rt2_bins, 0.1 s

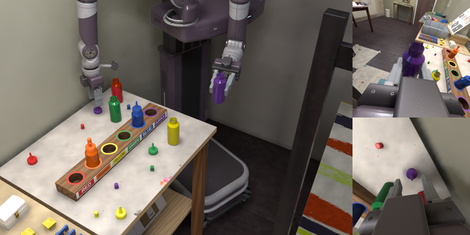R -59 -519 64, -1 0 -100, -100 8 1, 50. L 346 -249 215, 51 -82 -26, -85 -53 0, 41. Base. Camera 1171 -1065 997, -62 48 -62, 61 79 0

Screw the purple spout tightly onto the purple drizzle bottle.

0 128 128 125 128 127 128 120 128 128 128 128 128 128 166 128 128 128
